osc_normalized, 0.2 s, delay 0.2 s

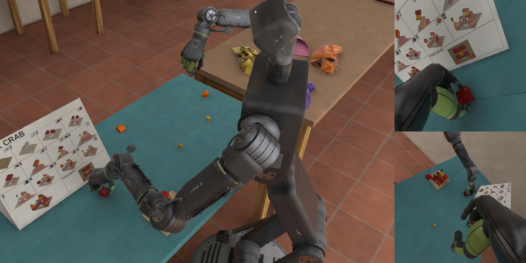R 331 -289 335, 0 -1 -100, 26 97 -1, 14, tips 17 26 106, 17 67 108, 7 43 74, -10 40 66, -21 39 59. L 571 113 23, 0 -1 -100, -100 10 0, 17, tips 15 -24 124, 15 -69 125, 7 -43 74, -10 -40 66, -22 -39 59. Base. Camera 29 981 1164, 17 -74 -65, -97 -25 4

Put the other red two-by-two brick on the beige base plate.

[0.000, 0.000, 0.000, 0.000, 0.000, 0.000, 0.70, 0.000, 0.000, 0.000, 0.000, 0.000, 0.000, 0.000, 0.000, 0.000, 0.000, 0.000, 0.000, 0.000, 0.000, 0.000, 0.001, 0.002, 0.051, 0.000, 0.000, 0.000, 1.00, 0.006, -0.053, -0.019, 0.006, 0.052, -0.019, 0.000, 0.000, -0.006, 0.000, 0.000, -0.006, 0.004, 0.004, -0.017, 0.000, 0.000, 0.000]
